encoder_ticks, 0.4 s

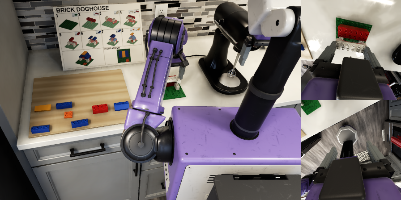R joints 170 35 48 110 4 -110 86, 361 -149 326, 0 0 -100, 0 -100 0, 94. L joints 136 -12 12 77 19 -68 47, 570 95 81, -1 0 -100, 22 -98 0, 89. Torso joints 765. Base. Camera -325 270 795, 72 -7 -69, -4 -100 7
3977,2451,2594,3302,2097,797,3024,94,3591,1911,2181,2929,2266,1279,2588,89,765,0,0,2048

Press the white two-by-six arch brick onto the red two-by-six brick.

3977,2451,2594,3302,2098,796,3024,94,3567,1913,2186,2930,2241,1310,2587,79,765,0,0,2048
